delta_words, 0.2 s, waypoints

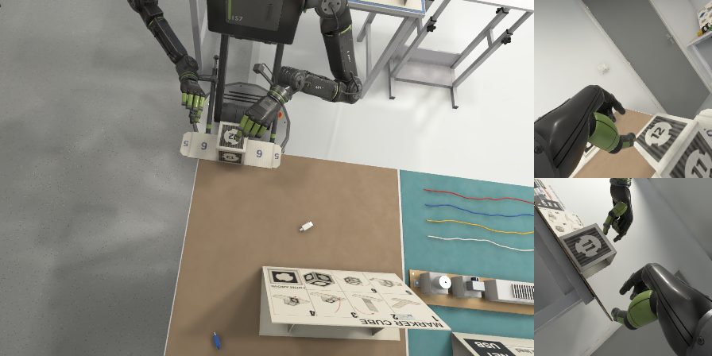R -120 1068 605, -7 36 -93, 41 -84 -36, 15, tips 15 25 124, 16 68 125, 6 44 75, -10 40 66, -21 39 60. L 40 950 492, -39 76 -51, 47 65 61, 23, tips 15 -20 124, 15 -73 125, 6 -43 74, -10 -40 66, -21 -39 59. Base. Camera 1101, 11 93 35, 99 -12 0

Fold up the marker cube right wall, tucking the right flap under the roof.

R left 8 down 14 away 3 tipnear 9 cw 3 tipright 12 close 1t500500500i500500500m499500500r500499500l500500500 L left 15 down 1 away 3 tipaway 0 close 1t500500500i500500500m500500500r500500500l501500500 B500500500
